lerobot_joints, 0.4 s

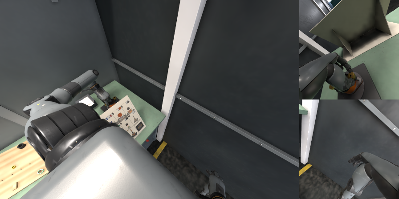R joints -47 17 -27 123 -22 -39 30, 292 -198 834, 1 1 -100, 100 0 1, 96, tips 17 -13 122, 29 106 123, 6 107 125, -18 107 121. L joints -23 63 17 71 103 -91 -115, 246 617 901, 0 1 -100, -20 98 1, 6, tips 16 -31 123, 25 -62 125, 6 -45 63, -14 -43 56. Torso joints 796. Base. Head 40 52. Camera 108 49 1544, 48 40 -78, 64 -77 0
{"right_j1.pos": -47.0, "right_j2.pos": 16.6, "right_j3.pos": -27.5, "right_j4.pos": 122.8, "right_j5.pos": -21.7, "right_j6.pos": -39.1, "right_j7.pos": 29.5, "right_grip.pos": 100, "right_thumb_x.pos": 16.8, "right_thumb_y.pos": -12.8, "right_thumb_z.pos": 121.9, "right_index_x.pos": 29.1, "right_index_y.pos": 106.0, "right_index_z.pos": 123.5, "right_middle_x.pos": 5.6, "right_middle_y.pos": 107.0, "right_middle_z.pos": 124.6, "right_ring_x.pos": -18.0, "right_ring_y.pos": 106.8, "right_ring_z.pos": 121.1, "left_j1.pos": -22.6, "left_j2.pos": 63.0, "left_j3.pos": 16.8, "left_j4.pos": 70.8, "left_j5.pos": 103.1, "left_j6.pos": -90.9, "left_j7.pos": -114.7, "left_grip.pos": 7, "left_thumb_x.pos": 15.8, "left_thumb_y.pos": -30.9, "left_thumb_z.pos": 123.3, "left_index_x.pos": 24.9, "left_index_y.pos": -62.3, "left_index_z.pos": 124.6, "left_middle_x.pos": 5.6, "left_middle_y.pos": -45.1, "left_middle_z.pos": 63.0, "left_ring_x.pos": -13.6, "left_ring_y.pos": -43.3, "left_ring_z.pos": 56.1, "t1.pos": 795.5, "forward.pos": 0.0, "left.pos": 0.0, "turn_left.pos": 0.0, "pan.pos": 40.0, "tilt.pos": 51.6}

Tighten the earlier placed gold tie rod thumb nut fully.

{"right_j1.pos": -47.0, "right_j2.pos": 16.7, "right_j3.pos": -27.4, "right_j4.pos": 122.7, "right_j5.pos": -21.6, "right_j6.pos": -39.0, "right_j7.pos": 29.5, "right_grip.pos": 100, "right_thumb_x.pos": 16.8, "right_thumb_y.pos": -12.7, "right_thumb_z.pos": 121.9, "right_index_x.pos": 29.1, "right_index_y.pos": 105.9, "right_index_z.pos": 123.5, "right_middle_x.pos": 5.6, "right_middle_y.pos": 107.0, "right_middle_z.pos": 124.6, "right_ring_x.pos": -18.0, "right_ring_y.pos": 106.8, "right_ring_z.pos": 121.1, "left_j1.pos": -18.3, "left_j2.pos": 64.4, "left_j3.pos": 12.0, "left_j4.pos": 69.1, "left_j5.pos": 100.5, "left_j6.pos": -96.3, "left_j7.pos": -123.9, "left_grip.pos": 0, "left_thumb_x.pos": 22.2, "left_thumb_y.pos": -64.2, "left_thumb_z.pos": 108.2, "left_index_x.pos": 21.9, "left_index_y.pos": -30.4, "left_index_z.pos": 107.7, "left_middle_x.pos": 5.6, "left_middle_y.pos": -45.2, "left_middle_z.pos": 63.0, "left_ring_x.pos": -13.4, "left_ring_y.pos": -43.4, "left_ring_z.pos": 56.1, "t1.pos": 795.6, "forward.pos": 0.0, "left.pos": 0.0, "turn_left.pos": 0.0, "pan.pos": 40.0, "tilt.pos": 51.6}
